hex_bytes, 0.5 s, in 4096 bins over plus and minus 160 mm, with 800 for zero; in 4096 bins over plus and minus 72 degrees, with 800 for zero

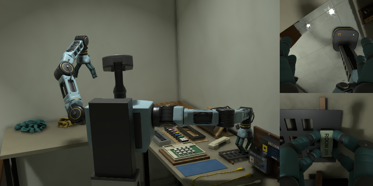R 562 798 1871, 0 100 1, 95 0 31, 15, tips 19 -15 130, 19 17 131, -19 16 131, -19 -16 130. L -368 366 2154, 0 100 0, 98 0 -22, 112, tips 19 66 131, 19 -66 131, -19 -66 131, -19 66 131. Base. Camera 836, -1 22 97, 100 6 0

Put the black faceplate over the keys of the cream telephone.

A393C0662800800800FE5800800800800800800800800800800800800800800800800800800000800800800800800800800800800800800800800800800
